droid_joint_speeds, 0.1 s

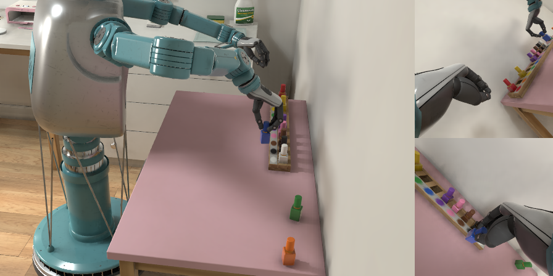R joints -23 106 22 122 54 -57 79, 501 -409 868, -1 -1 -100, 93 -37 0, 9, tips 15 33 124, 21 59 125, 4 56 125. L joints 87 23 -95 47 7 39 71, 709 47 864, 31 -64 -71, -31 64 -71, 0, tips 14 -43 124, 21 -53 125, 4 -49 125. Torso joints 200. Base. Camera -112 -1529 1560, 31 81 -51, 94 -34 3

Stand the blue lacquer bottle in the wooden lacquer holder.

[-0.53, 0.75, 0.40, -0.12, 0.11, 0.03, 0.71, 1.00, 0.000, 0.000, 0.000, 0.000, 0.000, 0.000, 0.000, 0.000, 0.000, 0.00, 0.00, 0.00, 0.00, 0.00, 0.00, 0.00, 1.00, 0.000, 0.000, 0.000, 0.000, 0.000, 0.000, 0.000, 0.000, 0.000, 0.000, 0.000, 0.000, 0.00]
